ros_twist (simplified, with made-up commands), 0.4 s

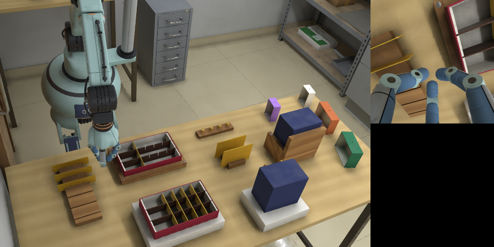R 473 -85 84, 0 -2 -100, 79 61 -1, 12, tips 0 -14 147, 12 8 146, -12 7 147. Camera 1320 -321 1067, -63 38 -68, 44 89 10

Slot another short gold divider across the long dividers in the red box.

twist: {linear: {x: 0.023, y: -0.180, z: -0.008}, angular: {x: 0.04, y: -0.04, z: -1.27}}
gripper: {position: 0.012}
thumb: {thumb_x: 0.000, thumb_y: 0.000, thumb_z: 0.000}
index: {index_x: 0.000, index_y: 0.000, index_z: 0.000}
middle: {middle_x: 0.000, middle_y: 0.000, middle_z: 0.000}
